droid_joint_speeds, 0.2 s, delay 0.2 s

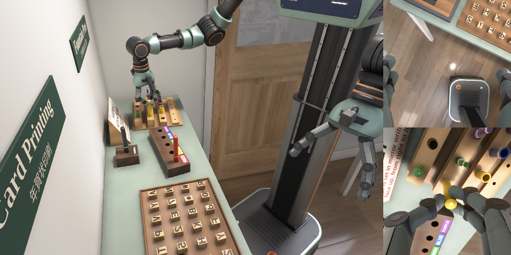R joints 8 33 80 31 -95 167, 432 -460 121, -9 -2 -100, -99 -13 9, 3, tips 0 -10 144, 12 10 145, -12 10 146. L joints -11 15 136 13 -103 101, 402 265 268, 37 0 -93, 0 -100 0, 126, tips 0 75 145, 12 -74 147, -12 -74 147. Torso joints 914. Base. Camera 850 393 625, -50 -66 -56, -80 60 0

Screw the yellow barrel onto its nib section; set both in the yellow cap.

[-0.16, 0.00, 0.21, -0.09, 0.11, -2.07, 1.00, 0.000, 0.000, 0.000, 0.000, 0.000, 0.000, 0.000, 0.000, 0.000, 0.01, -0.03, -0.01, -0.03, -0.01, -0.03, 0.00, 0.000, 0.000, 0.000, 0.000, 0.000, 0.000, 0.000, 0.000, 0.000, 0.000, 0.000, 0.000, 0.00]
